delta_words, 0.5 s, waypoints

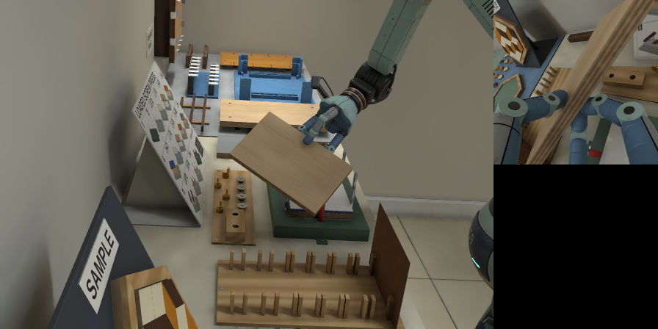R 161 478 1238, -63 42 -65, -3 83 56, 8, tips 0 -18 146, 5 8 142, -5 7 142. Base. Camera 671, 3 40 92, 100 -7 0

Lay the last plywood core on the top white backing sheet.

R right 101 down 1 away 85 tipnear 21 cw 45 tipright 5 open 3t500526485i481485483m519484484 B500500500
